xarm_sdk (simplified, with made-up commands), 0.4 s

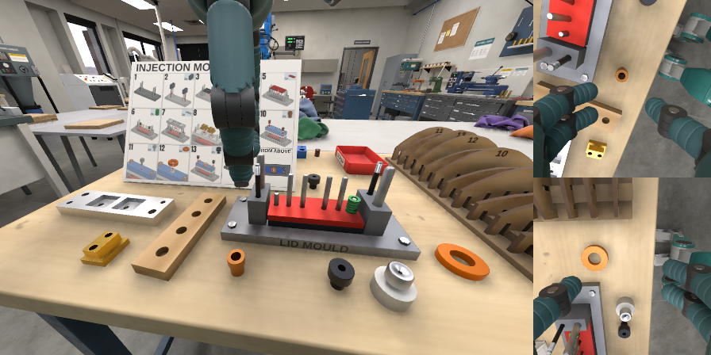R 340 -255 1015, 0 1 -100, -100 -3 -1, 68, tips 0 -43 145, 12 42 146, -12 42 146. L 343 55 1014, 1 1 -100, -97 -25 -1, 40, tips 0 29 146, 12 -28 147, -12 -28 147. Base. Head 8 28. Camera 199 12 1067, 87 12 -47, 14 -99 0
right.set_servo_cartesian([340.1, -255.0, 1015.2, -179.7, 0.4, -88.3])
right.set_gripper_position(458)
right.move_thumb(0.0, -43.3, 144.9)
right.move_index(11.5, 41.6, 146.3)
right.move_middle(-11.5, 41.9, 146.1)
left.set_servo_cartesian([343.3, 55.5, 1013.6, -179.6, 0.3, -75.2])
left.set_gripper_position(268)
left.move_thumb(0.0, 28.5, 145.6)
left.move_index(11.5, -28.4, 146.9)
left.move_middle(-11.5, -28.2, 146.7)
base.move(0.0, 0.0, 0.0)
head.move(8.1, 27.9)

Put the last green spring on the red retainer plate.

right.set_servo_cartesian([340.0, -254.2, 1015.4, -179.7, 0.4, -88.4])
right.set_gripper_position(462)
right.move_index(11.5, 42.4, 146.4)
right.move_middle(-11.5, 42.2, 146.1)
left.set_servo_cartesian([343.2, 56.3, 1013.6, -179.6, 0.2, -75.2])
left.set_gripper_position(272)
left.move_thumb(0.0, 28.8, 145.7)
left.move_index(11.5, -28.9, 146.8)
left.move_middle(-11.5, -28.4, 146.6)
base.move(-6.2, 25.9, -1.2)
